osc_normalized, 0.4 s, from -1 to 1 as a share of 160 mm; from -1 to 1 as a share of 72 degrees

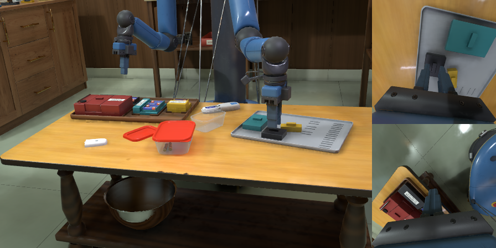R 409 -146 105, 21 4 -98, -98 0 -21, 0. L 409 641 51, 0 0 -100, -96 -28 0, 24. Base. Camera 1379 1317 505, -62 -70 -36, -73 68 -6

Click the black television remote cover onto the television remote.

[0.000, 0.000, 0.000, 0.000, 0.000, 0.000, 1.00, 0.004, 0.001, -0.080, -0.003, 0.002, -0.005, 0.49, 0.000, 0.000, 0.000]
